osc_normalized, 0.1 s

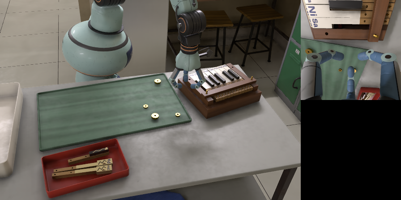R 299 -415 102, 1 -1 -100, -1 -100 1, 38, tips 0 -27 133, 23 13 133, -23 14 133. Base. Camera 192 -1398 818, -2 78 -63, 100 4 1

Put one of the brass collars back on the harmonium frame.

[-0.120, -0.014, -0.060, 0.008, 0.009, -0.093, 0.47, 0.000, 0.000, 0.000, 0.000, 0.000, 0.000, 0.000, 0.000, 0.000, 0.000, 0.000, 0.000]
